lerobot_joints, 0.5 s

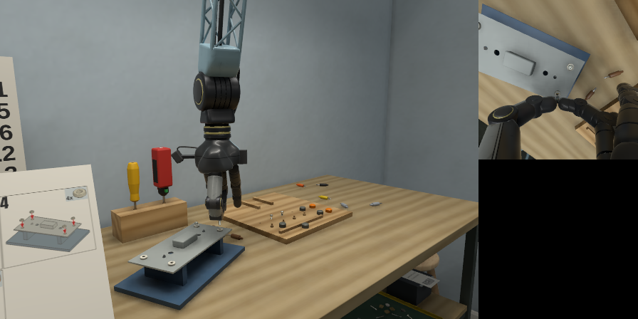R joints 6 66 -7 101 30 16 32, 668 -118 92, -1 3 -100, 34 -94 -3, 1, tips 0 -15 158, 30 111 168, 0 10 160, -30 110 168. Torso joints 801. Camera 296 537 349, 43 -89 -17, -90 -43 -2
{"j1.pos": 5.9, "j2.pos": 66.0, "j3.pos": -7.1, "j4.pos": 100.7, "j5.pos": 29.9, "j6.pos": 16.2, "j7.pos": 32.2, "grip.pos": 1, "thumb_x.pos": 0.0, "thumb_y.pos": -14.7, "thumb_z.pos": 158.2, "index_x.pos": 30.3, "index_y.pos": 110.6, "index_z.pos": 167.9, "middle_x.pos": 0.0, "middle_y.pos": 9.9, "middle_z.pos": 160.2, "ring_x.pos": -30.3, "ring_y.pos": 109.9, "ring_z.pos": 167.7, "t1.pos": 800.7}

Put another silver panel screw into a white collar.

{"j1.pos": 7.2, "j2.pos": 66.8, "j3.pos": -6.1, "j4.pos": 99.8, "j5.pos": 29.9, "j6.pos": 16.6, "j7.pos": 31.4, "grip.pos": 0, "thumb_x.pos": 0.0, "thumb_y.pos": -12.3, "thumb_z.pos": 157.0, "index_x.pos": 30.3, "index_y.pos": 110.6, "index_z.pos": 168.0, "middle_x.pos": 0.0, "middle_y.pos": 6.0, "middle_z.pos": 158.4, "ring_x.pos": -30.3, "ring_y.pos": 110.0, "ring_z.pos": 167.6, "t1.pos": 800.7}
